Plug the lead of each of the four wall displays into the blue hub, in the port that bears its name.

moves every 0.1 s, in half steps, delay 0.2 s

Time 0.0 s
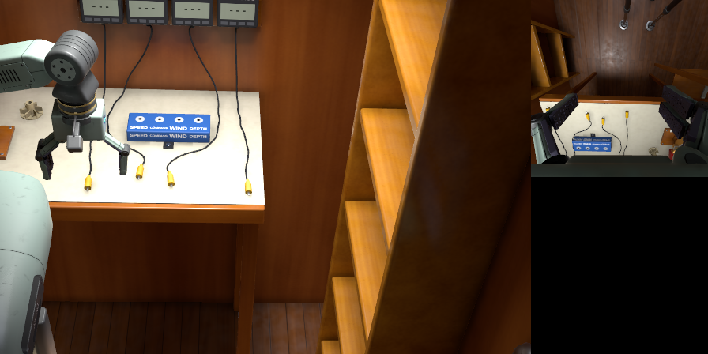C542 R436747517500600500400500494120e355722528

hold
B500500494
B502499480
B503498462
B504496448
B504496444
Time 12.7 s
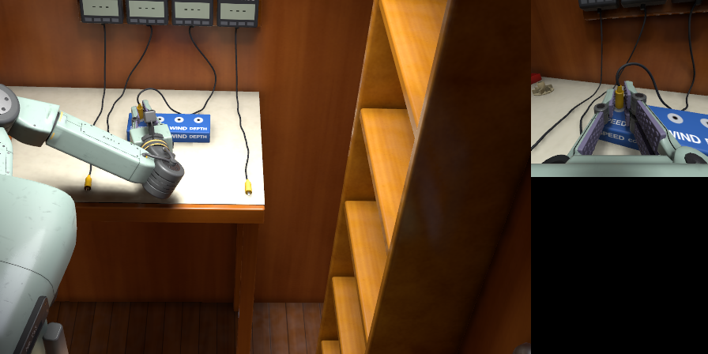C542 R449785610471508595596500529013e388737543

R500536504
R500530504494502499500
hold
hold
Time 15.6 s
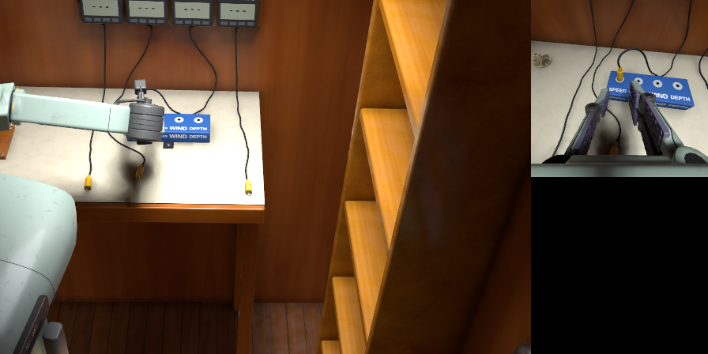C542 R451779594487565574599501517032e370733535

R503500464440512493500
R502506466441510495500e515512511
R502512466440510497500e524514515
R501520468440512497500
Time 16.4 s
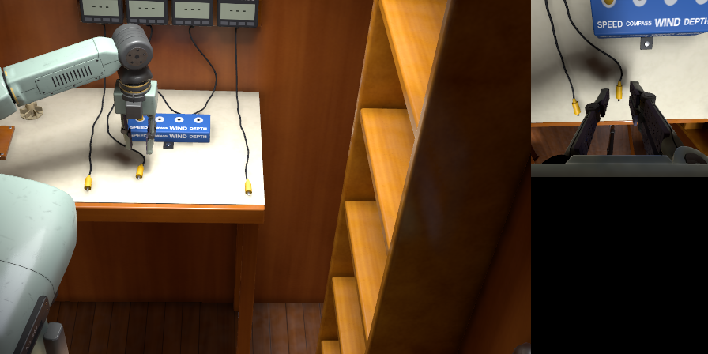C542 R451780580500600503600500500032e373740539

Re502500501
R500502500
hold
hold
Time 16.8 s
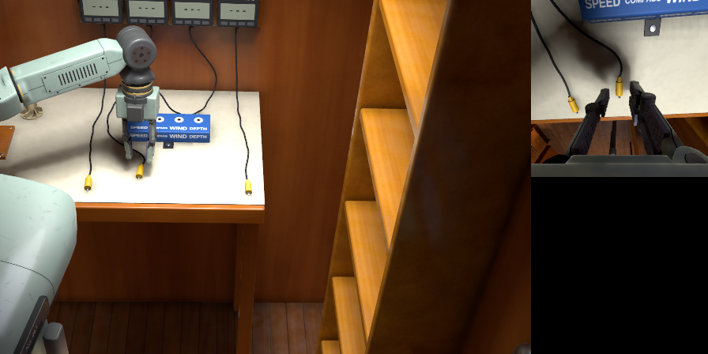C542 R452786578500599488600500497032e375740540

hold
R499510502
R499524502500498500496
R499538502
R500542500500498500495
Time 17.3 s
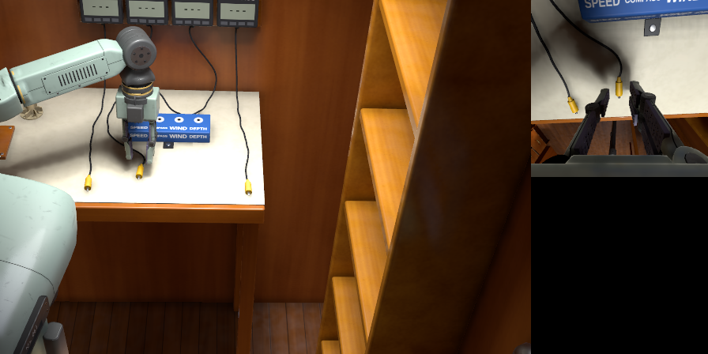C542 R452786578500599488600500497032e375741540

R500536500
R500524500502500501500
R500510500
hold
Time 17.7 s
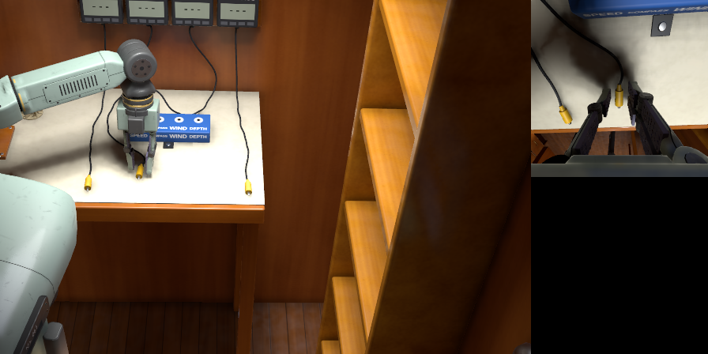C542 R452793578500599488600500498027e374745541

hold
R500502500498500499473
hold
hold
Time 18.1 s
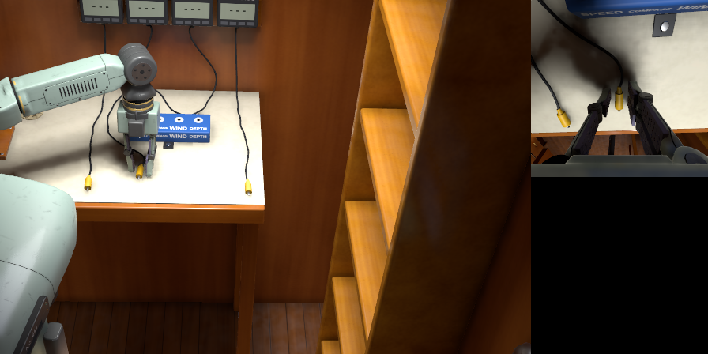C542 R451795578500599489600500498027e374745541

hold
hold
hold
hold
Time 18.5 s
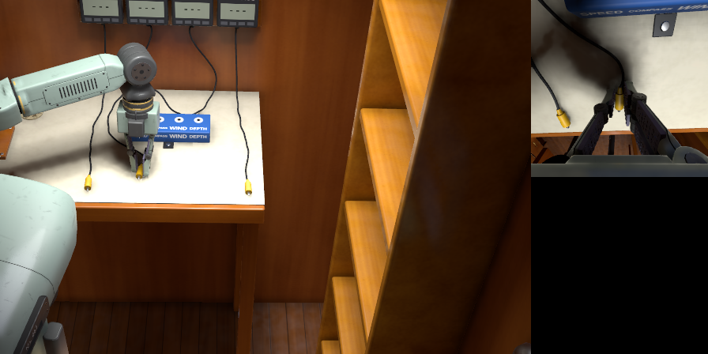C542 R451795578500599488600500498013e374745541

hold
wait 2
R499484502502500501500
R498464505504500502500
R496436518517498501500
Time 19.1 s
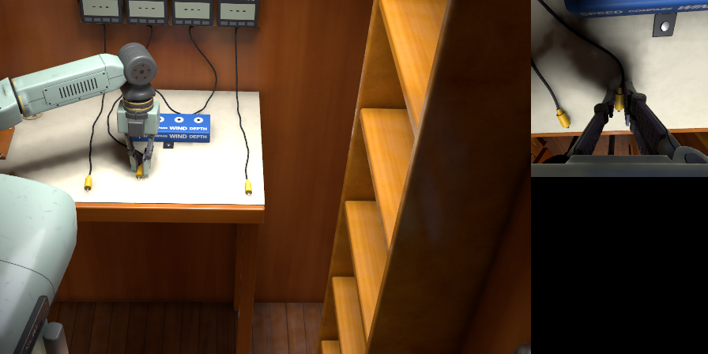C542 R452795578500599488600500498013e374745541

R493416530533496499500
R491406540548494500500
R488410547556492501500
R489418554558492502500e480462476
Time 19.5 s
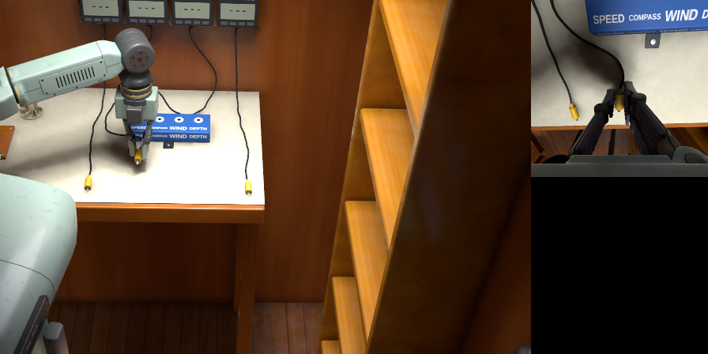C542 R451784582500600500600500500013e373737538

R489422559560492503500e485482485
R491430564559492505500e492498494
R494438572561490505500e497504501
R509456578561492505500e511518514
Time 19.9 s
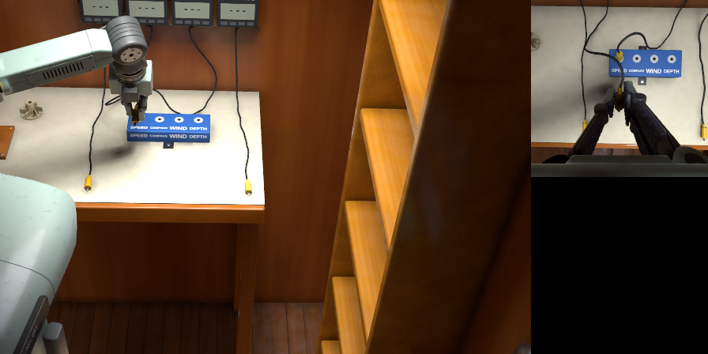C542 R448765593497591541600500506013e369728533

R528478576560492507500e529524524
R557504558560492507500e554520531
R582524532559492509500e578512532
R595538512559492511500e601512534
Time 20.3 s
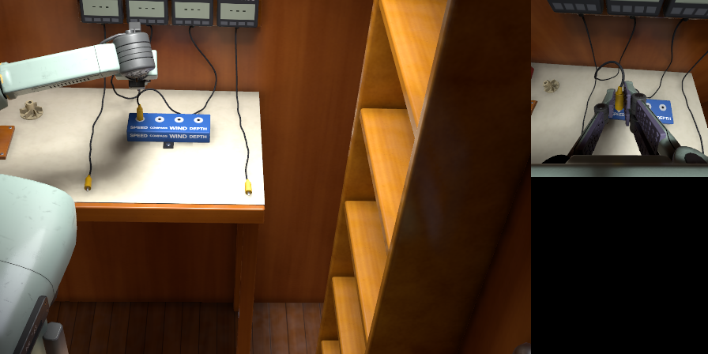C542 R450755609490565575599501513013e371731535

R598550500557492510500e618512531
R592560495551494509500
R578566491538496508500e610530518
R553564493520498504500e584516507
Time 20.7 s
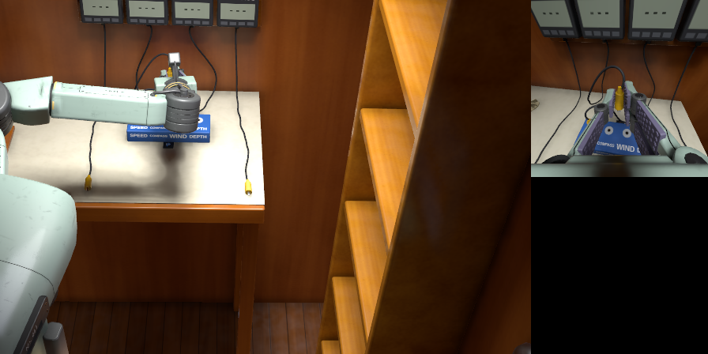C542 R468762613481528594598500519013e391733542

R534556498e557502499
R515544500e537494497
R506534501e518500499
R502520501e506504501
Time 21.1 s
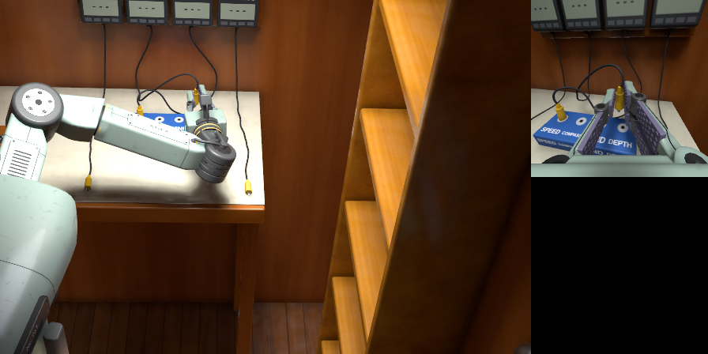C542 R481775612479509597598500521013e410737544

R499510502
hold
R500500500
hold
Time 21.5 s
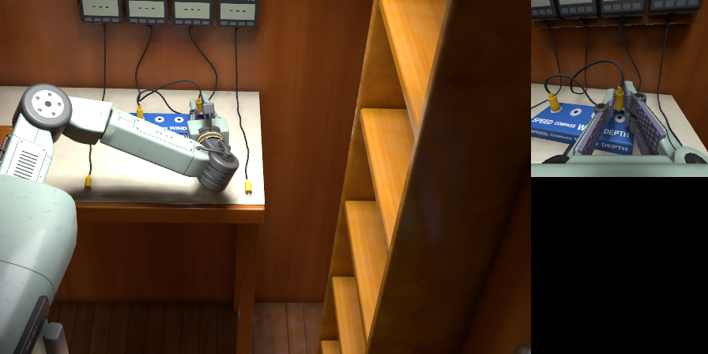C542 R482780612479510597598500521013e412738544

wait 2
R501506498
R503514499
R503516499
R500514500
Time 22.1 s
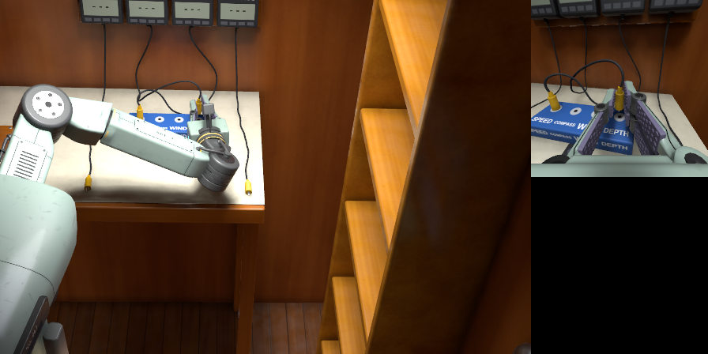C542 R482780612479510597598500521013e413738544

R500512500
R500514500
hold
hold
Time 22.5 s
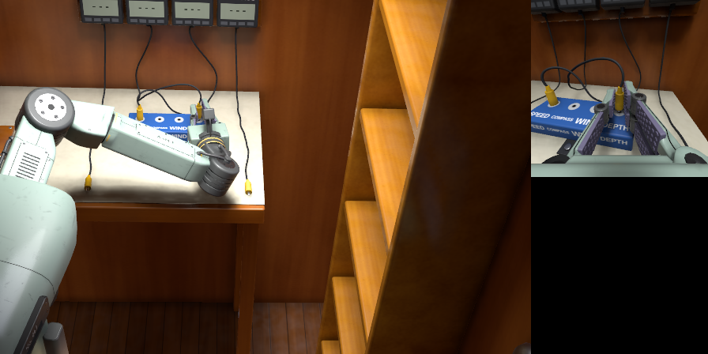C542 R482783612479509597598500521013e413740545

R501504498498500499500
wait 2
R500512500
R501522498
R501526498e506504501
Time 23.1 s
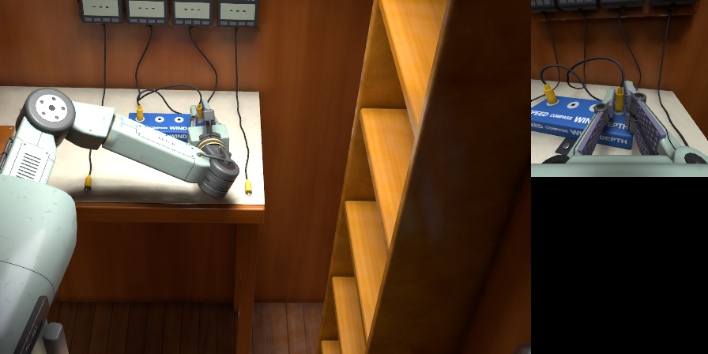C542 R482784612479509597598500521013e413741545

R500528500e507498499
R500524500e503498499
hold
hold
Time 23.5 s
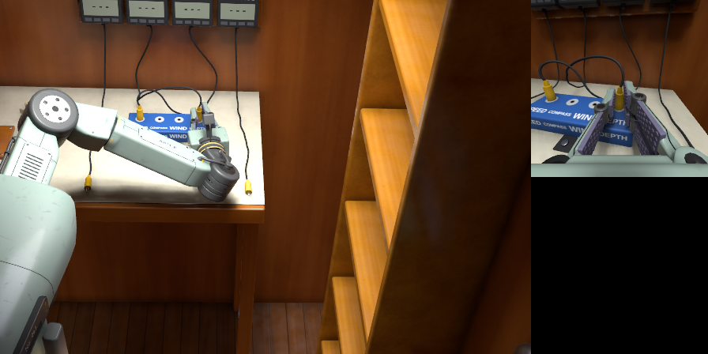C542 R482786612479508597598499521013e415741545

R500514500
R500508500
R500502500
R500498500
hold
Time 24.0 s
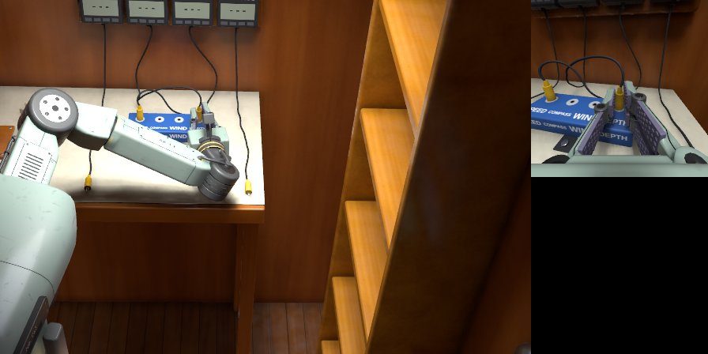C542 R482786612479508597598499521013e415740545

R501496498
hold
hold
R501498498500500500519
hold
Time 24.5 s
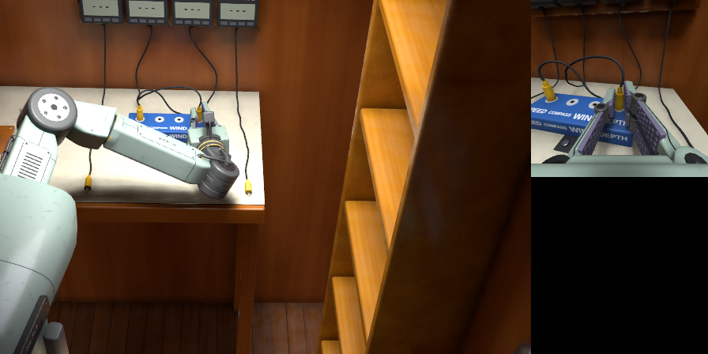C542 R482786612479510597598500521013e414740545

hold
hold
hold
hold
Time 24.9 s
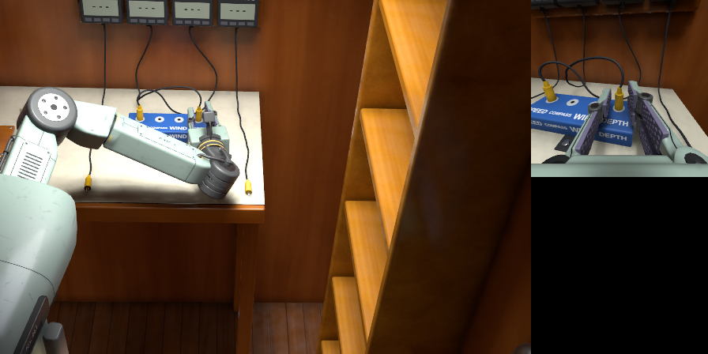C542 R482785612479510597598500521027e414740545

R499496493
R496490481
R481484463492502499500
R463480446477502497500
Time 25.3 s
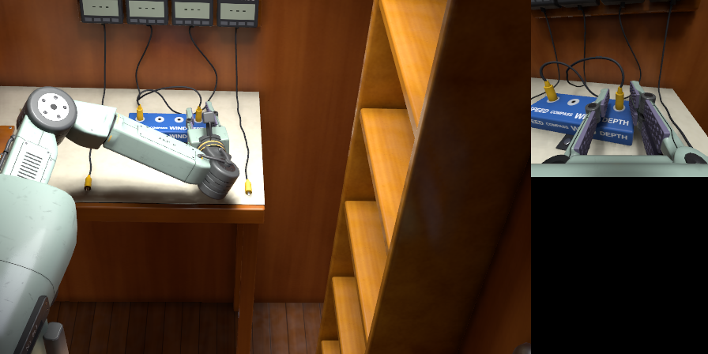C542 R482785611479510597598500521032e414739545

R446478439462502492500
R441480441450502489500
R439484446445502491500e391488484
R435486449443504490500e387506483
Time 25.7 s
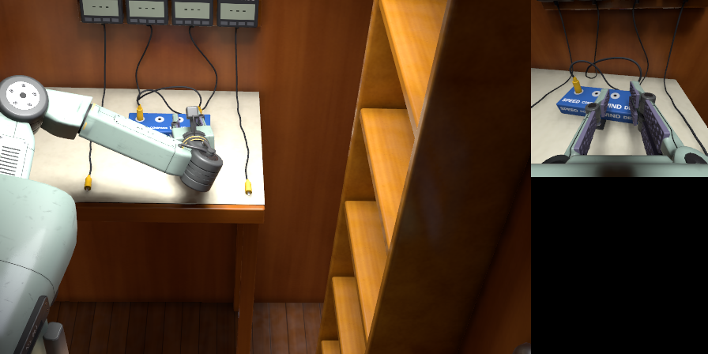C542 R474781599482529594598500519032e403732543

R435490454443504490500e395512480
R434492455441504489500e407508474
R434494455441504491500e417514474
R432498456441504491500
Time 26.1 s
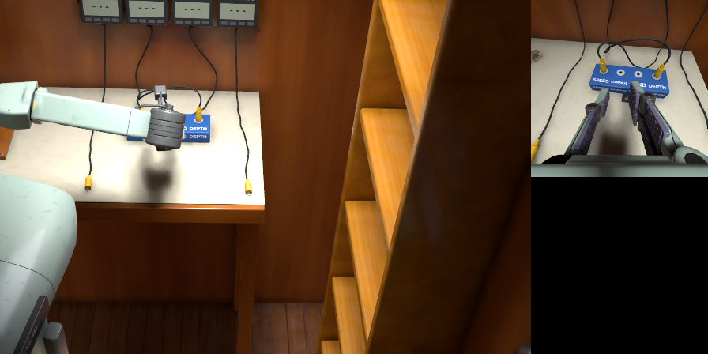C542 R460778589488565575599500516032e380731539

R431500458442502492500e437514474
R431502458442502492500e445514476
R432504461442504494500
R434510462442504494500
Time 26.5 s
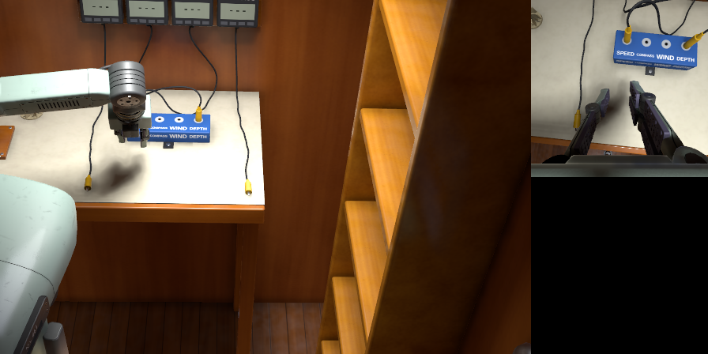C542 R446777580494591542599500513032e364734533

R430518460442504494500e465510480
R428524459446504493500e461494470
R442528468462502496500e469502477
R463532479478500499500e477514488
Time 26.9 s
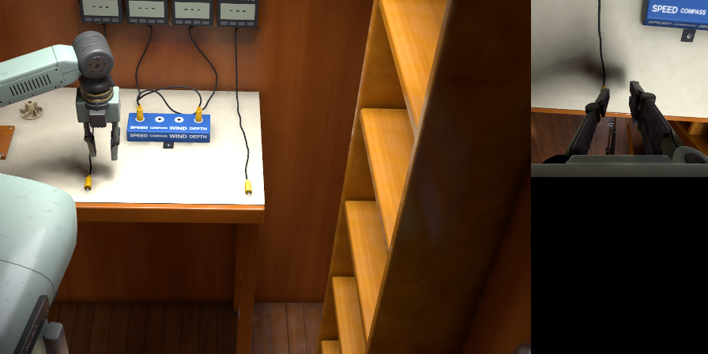C542 R433779572499600507599500510032e355738529

R483526490e488516497
Re495506498
hold
hold
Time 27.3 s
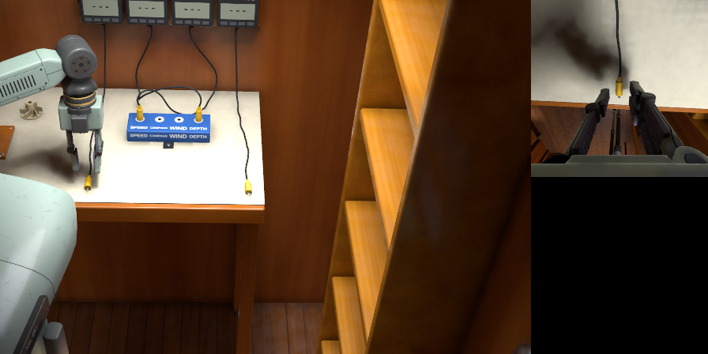C542 R425786567501599488600500509032e350740526

hold
hold
R499512502
R499526502498500499496
R500538500
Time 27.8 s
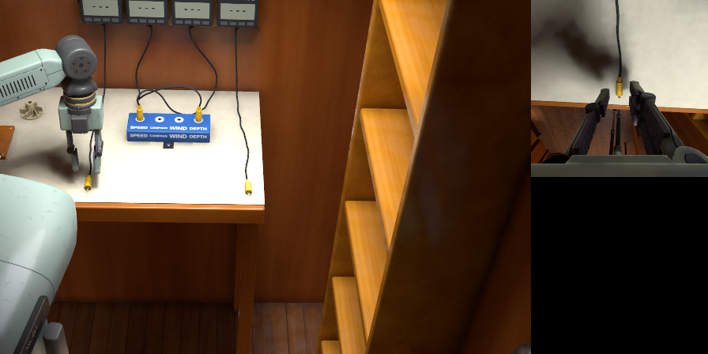C542 R425786567501599489600500509032e350740526

R500542500500502500495
R500534500
R500524500500500500500
R500512500
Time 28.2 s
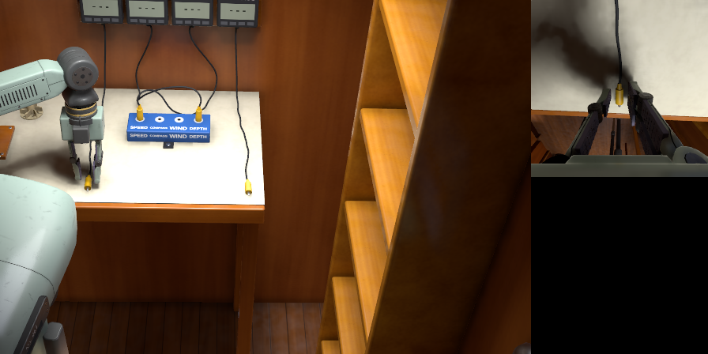C542 R425794567501599488600500508027e349743526

R500504500
hold
R500502500500500500473
hold
hold
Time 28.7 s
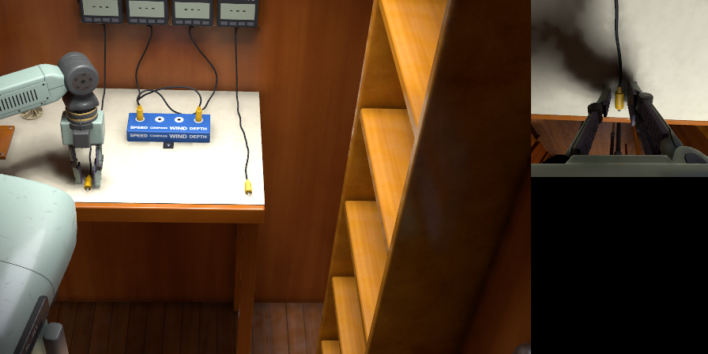C542 R425795567501599488600500509027e349745526

hold
hold
hold
hold
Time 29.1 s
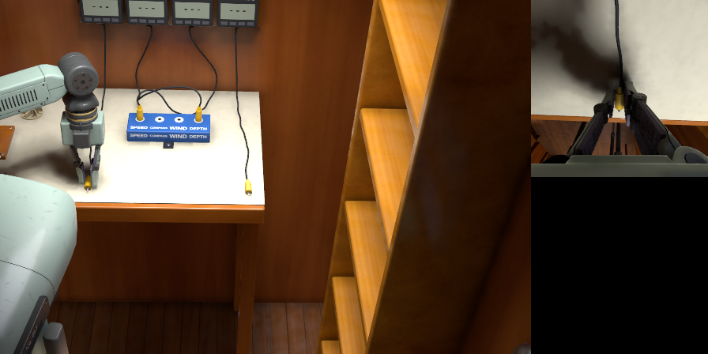C542 R425795567501599488600500509014e348745526

hold
R501486503
R503468508504500502500
R510444522519498502500
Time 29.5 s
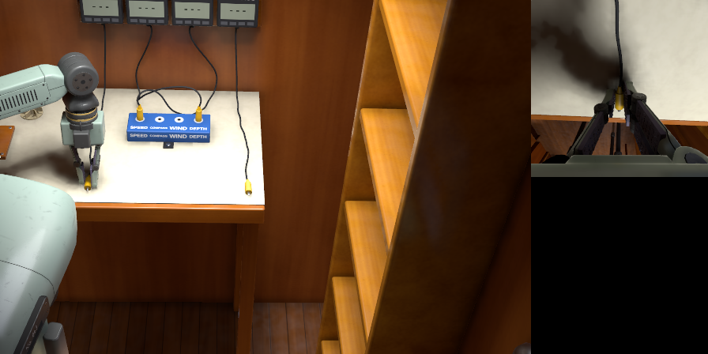C542 R425795567501599488600500509013e349745526

R519426535536498503500
R529422543549496504500
R533430548557496506500
R541440551558496506500e521456496
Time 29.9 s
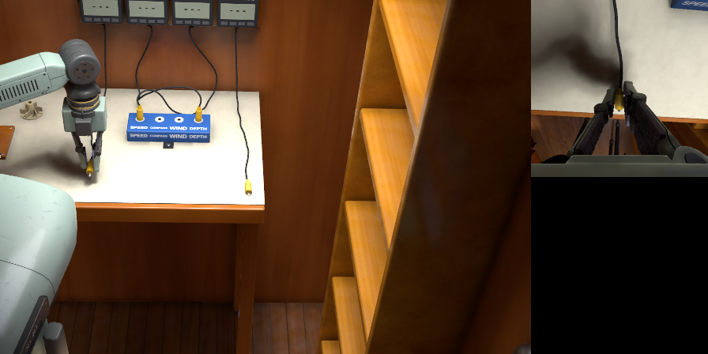C542 R427785572500600501600500510013e350738525

R544444553560496507500e527482512
R549452552558496508500e534494522
R553458554559496509500e543506532
R560466551559496509500e553498533
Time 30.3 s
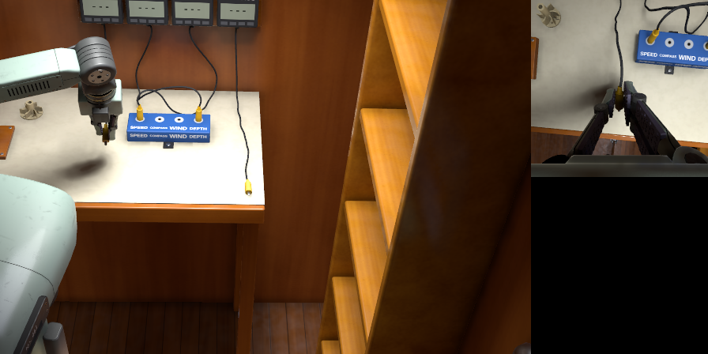C542 R434773581495593536599500513013e355729525

R567478547559496509500e564506539
R575490542559496509500e578514546
R581506534559496511500e592510543
R583522526561496512500
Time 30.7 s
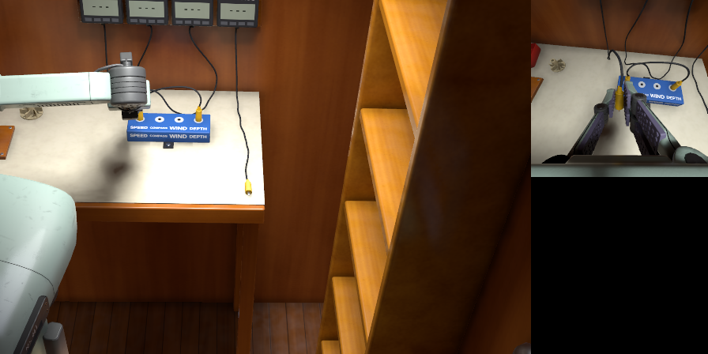C542 R447764593487565575599500516013e366729532

R578538522559496511500e614506533
R566556525549496509500e609522531
R549566533536498507500e589540526
R526560540520500504500e554538517
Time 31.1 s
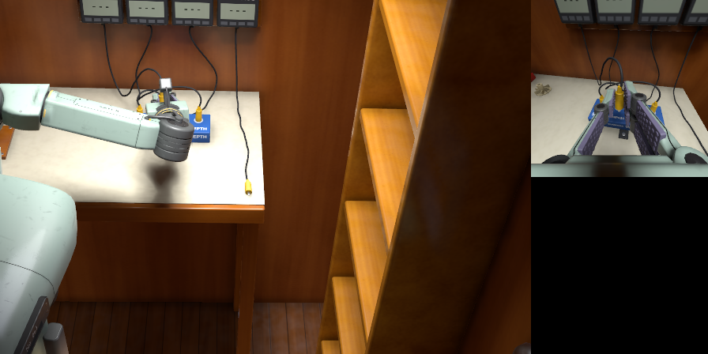C542 R464767599481527594598500520013e388731540

R507542543507500503500e528514506
R496524538e514492498
R493512530e508490497
R494508519
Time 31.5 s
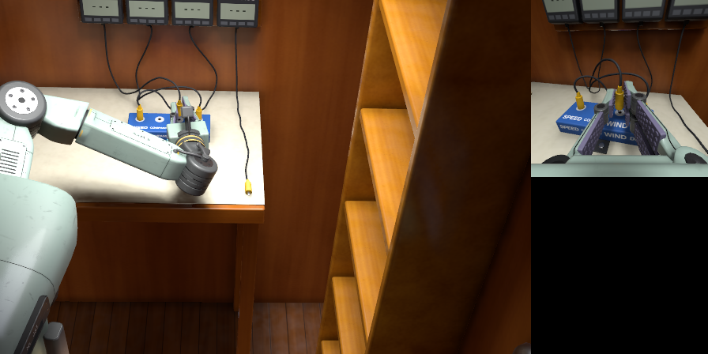C542 R471778606479510597598499521013e401737544

R496504509
hold
hold
hold
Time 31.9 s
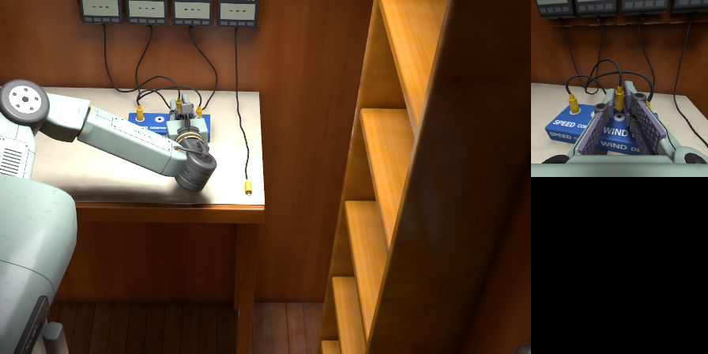C542 R471780611479510597598500521013e402735544

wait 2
R500508500
R502516501
R502518501
R500514500
R500512500
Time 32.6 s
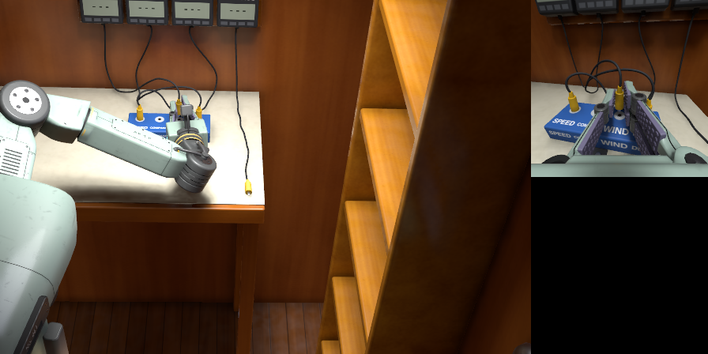C542 R471782612479510597598500521013e402736544

R500512500
R500510500
hold
hold
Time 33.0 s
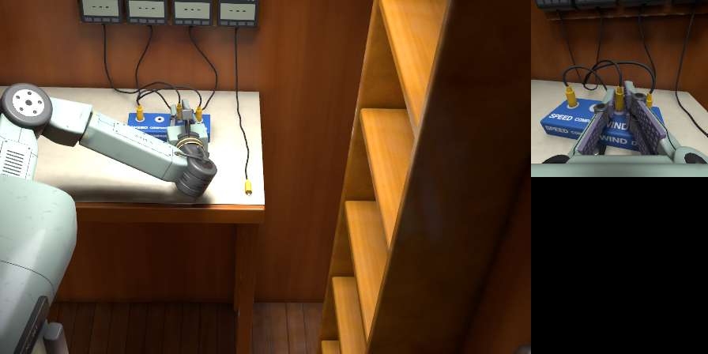C542 R471784612479509597598500521013e403738545

R500516500
R500524500
R500528500
R499530502
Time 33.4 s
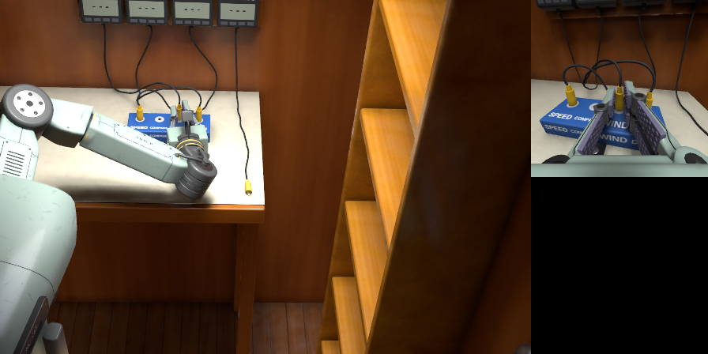C542 R471785612479509597598500521013e403739545

R499526502
hold
hold
R499516502
R499510502
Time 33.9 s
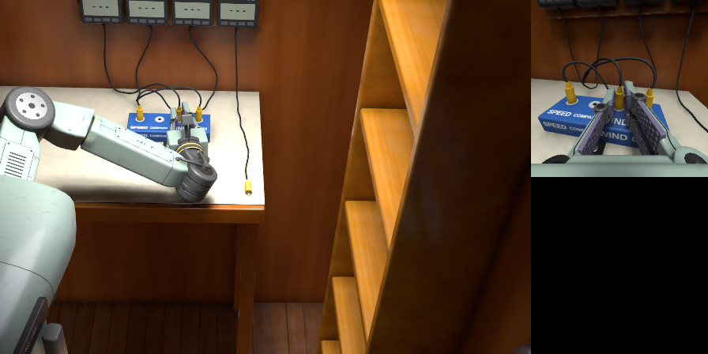C542 R471786611479507598598499521013e404740545

R500504500
R500498500
hold
R500498500
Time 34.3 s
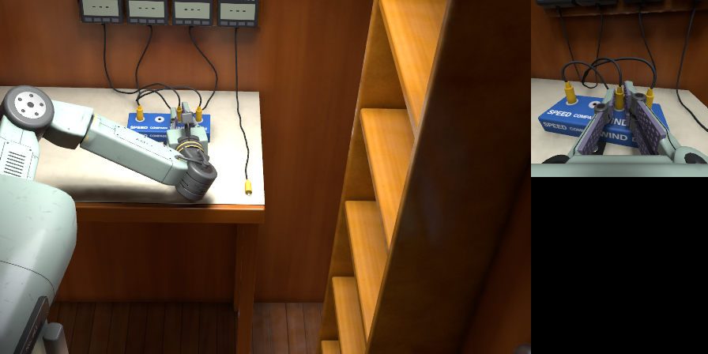C542 R471786612479509597598500521013e403740545

hold
hold
R500498500500500500519
hold
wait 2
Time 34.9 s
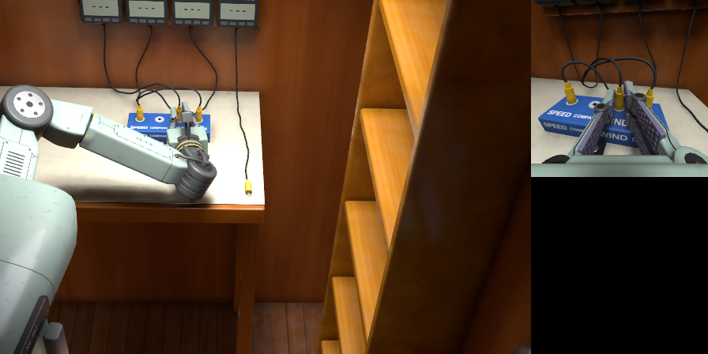C542 R471786612479510597598500521013e403739545

hold
hold
R504498491
R510490478
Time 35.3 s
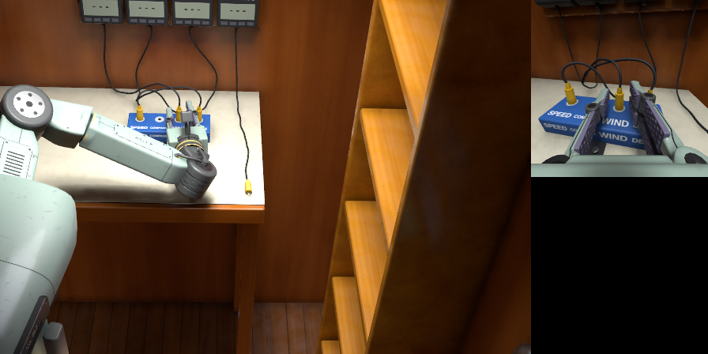C542 R471786612479510597598500521032e403739545

R522482460488502497500
R535476446466502493500e500470491
R543476438449502491500
R548478441441504489500
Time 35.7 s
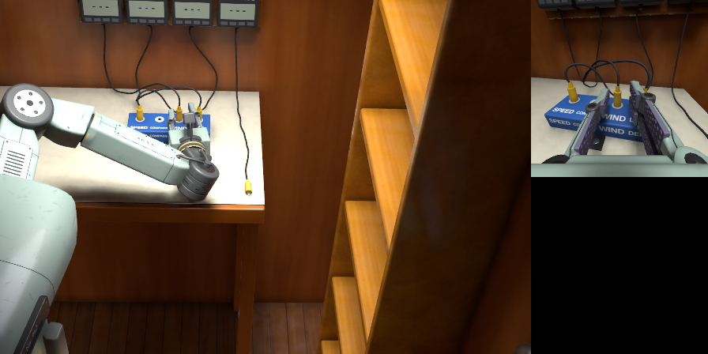C542 R472784608480511597598500521032e403738545

R549486445439506488500
R547488449438504488500
R549490449437504489500
R550492452437506489500
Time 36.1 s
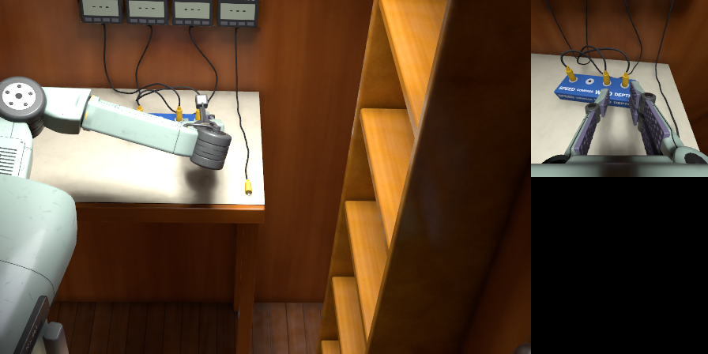C542 R482779595485551585598500517032e403733543

R549496454439506490500
R551498455440504493500
R551502455440504493500
R551508455438506492500e557516499
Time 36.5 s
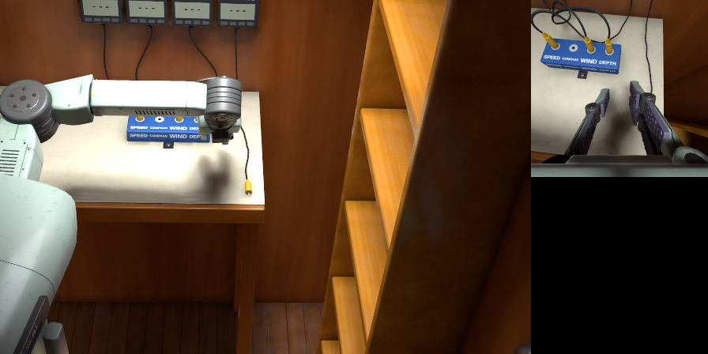C542 R493777584493584553599500514032e408736544

R550514457440506493500e562510495
R553522456442504494500e569520493
R545532463454502495500e553520493
R531536474471502496500e535512496
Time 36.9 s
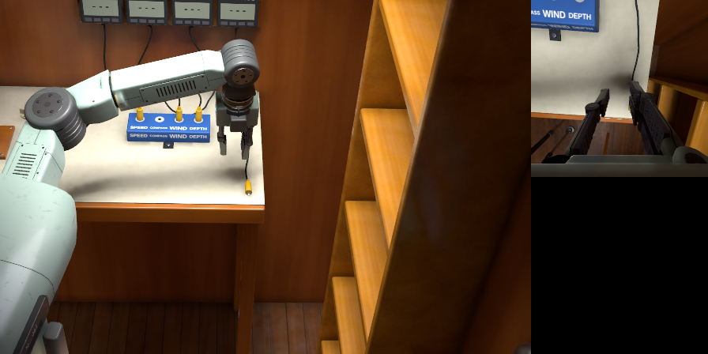C542 R502778576498599517599500510032e420740544

R514528489
R506512496498500499500
hold
hold
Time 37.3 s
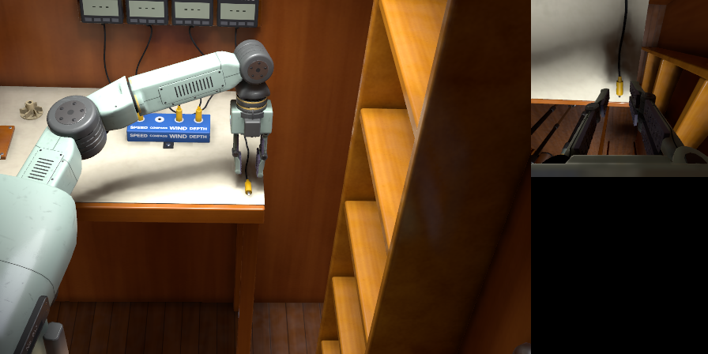C542 R511785569501599488600500508032e428743543

hold
hold
R498512499
R498526499500502500496
R497538501
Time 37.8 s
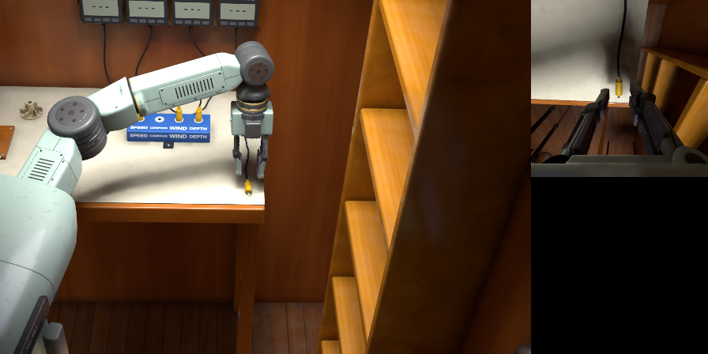C542 R511785569501599488600500508032e429743543

R499542502500502500495
R500536500
R500524500
R500512500
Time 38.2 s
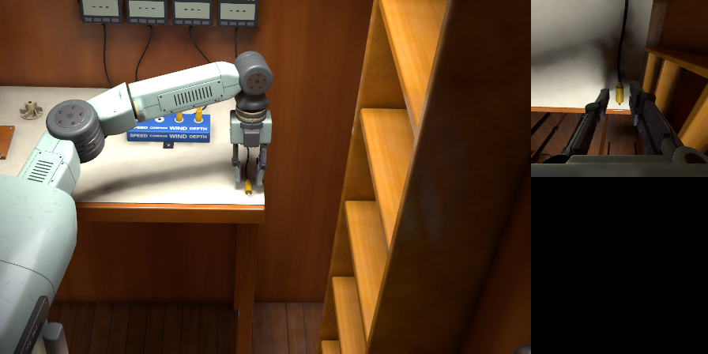C542 R511792569501599488600500507032e427747544

hold
hold
R497502501499500502472
hold
